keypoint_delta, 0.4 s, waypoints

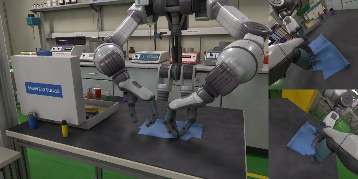R 23 329 801, -1 100 -1, 91 0 -42, 39, tips 21 28 153, 30 87 155, 5 88 155. L 158 353 738, -9 100 3, 90 9 -42, 0, tips 23 -52 151, 29 -72 155, 6 -70 153. Base. Camera 377, -1 25 97, 100 3 0

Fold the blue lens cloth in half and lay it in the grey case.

R505504492498500502506500498t500500500i500501500m500500500 L529503485445491526447481526t501482493i500516494m500506497 B500500500
